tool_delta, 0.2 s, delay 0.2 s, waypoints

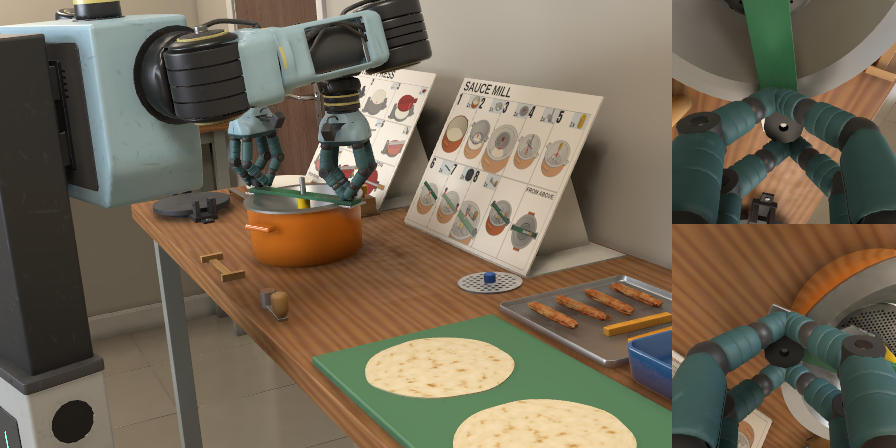R -7 362 1599, 0 100 0, -95 0 31, 0, tips 19 -3 130, 19 4 131, -19 4 131, -19 -3 129. L -174 361 1749, 0 100 0, -77 0 -64, 0, tips 19 0 128, 19 -8 132, -19 -1 130, -19 7 132. Base. Camera 490, -2 25 97, 100 8 0

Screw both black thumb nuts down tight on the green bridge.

R500500499499500570509t499488500i500510499m500511500r500489501 L500500499500500570510t499515503i500493499m500486501r500507498 B500501500
